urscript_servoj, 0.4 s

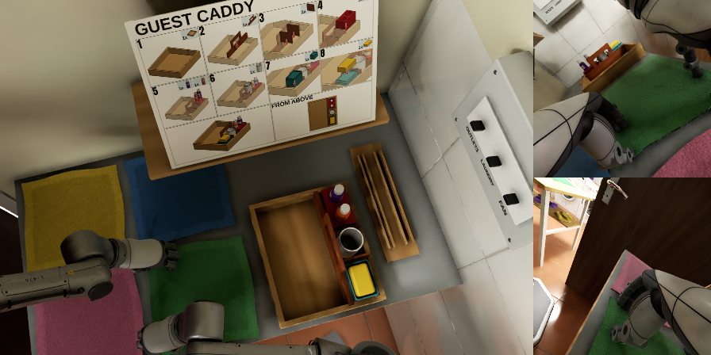R joints 52 20 -71 112 64 -62 -14, 412 149 869, -1 3 -100, -30 95 3, 35, tips 14 25 134, 24 76 135, 6 77 135, -11 77 132. L joints 81 62 -110 109 104 -15 -28, 591 203 869, 1 -2 -100, -30 95 -2, 36, tips 14 -24 134, 24 -77 135, 6 -77 135, -11 -78 131. Torso joints 773. Base. Camera 415 -76 2083, 34 3 -94, 11 -99 1
servoj([0.8992, 0.3419, -1.2356, 1.9598, 1.1238, -1.0829, -0.2522]) # right
rq_move(169) # right
set_thumb([0.014, 0.025, 0.134]) # right
set_index([0.024, 0.076, 0.135]) # right
set_middle([0.006, 0.077, 0.135]) # right
set_ring([-0.011, 0.077, 0.132]) # right
servoj([1.4139, 1.0881, -1.9165, 1.8968, 1.8104, -0.2643, -0.4806]) # left
rq_move(166) # left
set_thumb([0.014, -0.024, 0.134]) # left
set_index([0.024, -0.077, 0.135]) # left
set_middle([0.006, -0.077, 0.135]) # left
set_ring([-0.011, -0.078, 0.131]) # left
set_torso([0.773])
set_base([0.000, 0.000, 0.0000])

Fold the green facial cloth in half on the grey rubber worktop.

servoj([0.8925, 0.3422, -1.2357, 1.9518, 1.1264, -1.0728, -0.2647]) # right
rq_move(194) # right
set_thumb([0.014, 0.034, 0.132]) # right
set_index([0.024, 0.072, 0.135]) # right
set_middle([0.006, 0.074, 0.135]) # right
set_ring([-0.011, 0.073, 0.132]) # right
servoj([1.4037, 1.0840, -1.9119, 1.8892, 1.8121, -0.2635, -0.4877]) # left
set_thumb([0.014, -0.025, 0.135]) # left
set_index([0.024, -0.077, 0.136]) # left
set_middle([0.006, -0.077, 0.136]) # left
set_ring([-0.011, -0.077, 0.131]) # left
set_base([0.000, 0.000, -0.0004])
